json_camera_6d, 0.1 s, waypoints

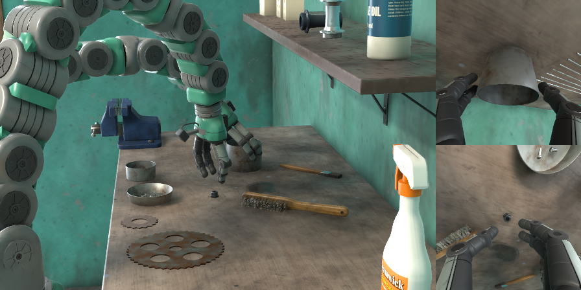R -7 65 1677, 9 91 40, -55 -29 78, 34, tips 0 -26 146, 12 25 147, -12 25 147. L 65 9 1907, 51 73 46, -48 -21 85, 101, tips 0 60 145, 12 -59 147, -12 -58 147. Camera 1423, -2 -97 -25
{"right": {"position": [-0.007, 0.065, 1.677], "rotation": [-0.828, 0.289, -0.480, -0.553, -0.288, 0.782], "gripper": 0.034, "thumb": [0.000, -0.026, 0.146], "index": [0.012, 0.025, 0.147], "middle": [-0.012, 0.025, 0.147]}, "left": {"position": [0.065, 0.009, 1.907], "rotation": [-0.716, 0.654, -0.245, -0.481, -0.208, 0.852], "gripper": 0.101, "thumb": [0.000, 0.060, 0.145], "index": [0.012, -0.059, 0.147], "middle": [-0.012, -0.058, 0.147]}}

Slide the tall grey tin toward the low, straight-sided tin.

{"right": {"position": [-0.007, 0.066, 1.677], "rotation": [-0.794, 0.185, -0.580, -0.608, -0.268, 0.747], "gripper": 0.035, "thumb": [0.000, -0.027, 0.146], "index": [0.012, 0.025, 0.147], "middle": [-0.012, 0.025, 0.147]}, "left": {"position": [0.066, 0.010, 1.908], "rotation": [-0.714, 0.655, -0.245, -0.484, -0.210, 0.850], "gripper": 0.077, "thumb": [0.000, 0.047, 0.145], "index": [0.012, -0.046, 0.147], "middle": [-0.012, -0.045, 0.146]}}
